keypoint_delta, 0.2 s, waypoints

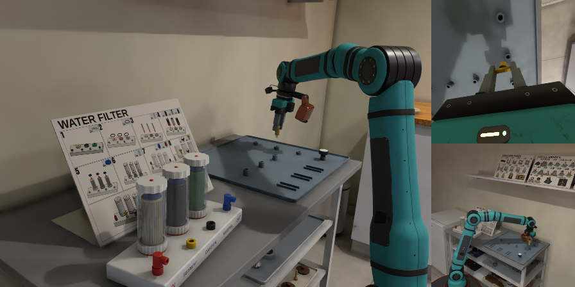R 267 356 1473, -11 99 7, 58 0 81, 31. Camera 461, 1 28 96, 100 -4 0

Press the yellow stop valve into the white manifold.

R480478446509501500488501491
